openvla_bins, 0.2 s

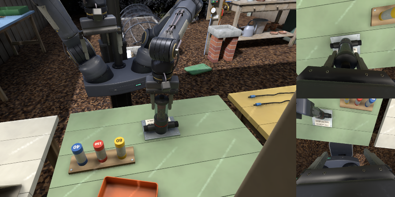R -161 -167 633, 2 80 60, -93 24 -28, 110. L 51 28 663, 3 80 60, -100 0 5, 52. Base. Camera 559, -2 -80 -60

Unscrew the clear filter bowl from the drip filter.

128 128 128 128 128 128 255 128 128 128 126 79 92 98 128 128 128
